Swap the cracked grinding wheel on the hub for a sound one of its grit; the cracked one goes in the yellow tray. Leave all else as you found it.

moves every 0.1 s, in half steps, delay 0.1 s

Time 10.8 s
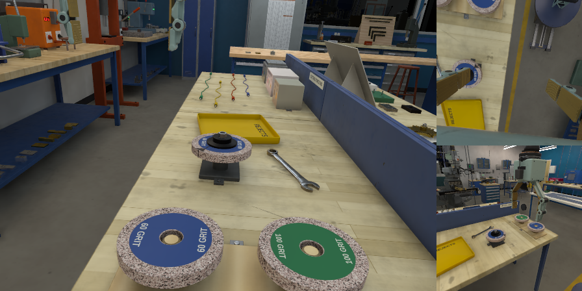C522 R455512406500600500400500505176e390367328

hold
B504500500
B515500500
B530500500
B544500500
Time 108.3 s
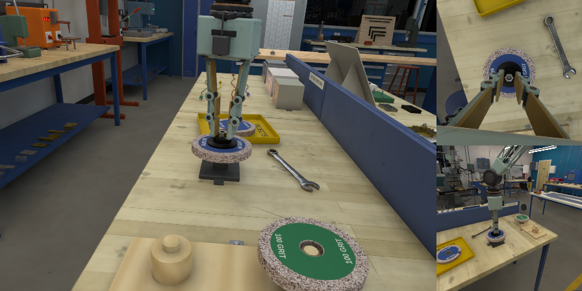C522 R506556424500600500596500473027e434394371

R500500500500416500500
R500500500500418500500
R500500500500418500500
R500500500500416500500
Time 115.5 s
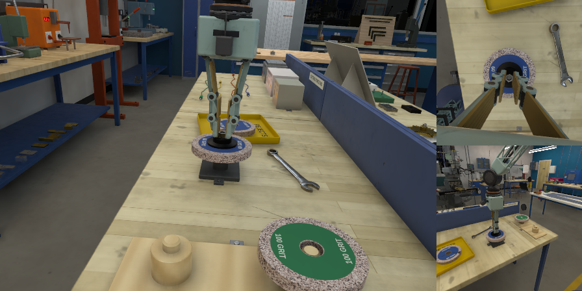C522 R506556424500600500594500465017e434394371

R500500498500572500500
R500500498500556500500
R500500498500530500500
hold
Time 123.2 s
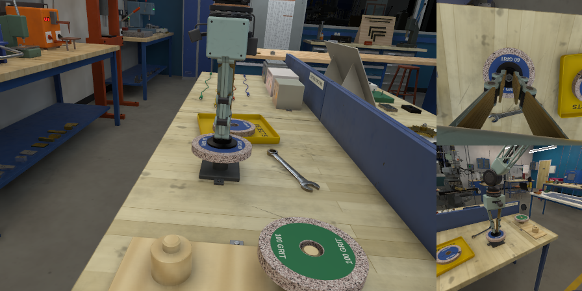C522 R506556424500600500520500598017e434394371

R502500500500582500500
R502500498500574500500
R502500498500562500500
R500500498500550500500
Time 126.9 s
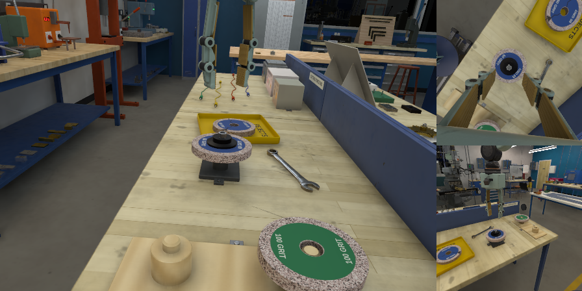C522 R506526424500600500588500548070e424382363

done
